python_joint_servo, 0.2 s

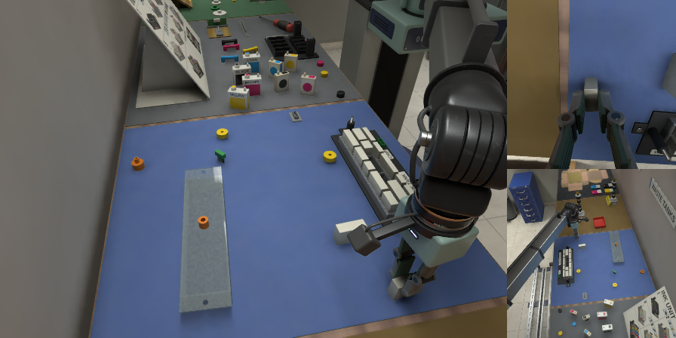R joints 31 92 247 249 0 -92 51, 869 -490 42, 0 0 -100, -99 -14 0, 15. Torso joints 567. Base. Camera 1093 -734 480, -74 11 -66, 17 98 -2
arm.servo_j([0.539, 1.606, 0.247, 0.249, -0.001, -1.609, 0.888])
arm.gripper.move(0.015)
torso.move(0.567)
base.move(0.000, 0.000, 0.000)

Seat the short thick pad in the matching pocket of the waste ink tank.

arm.servo_j([0.539, 1.610, 0.247, 0.249, -0.001, -1.613, 0.888])
arm.gripper.move(0.010)
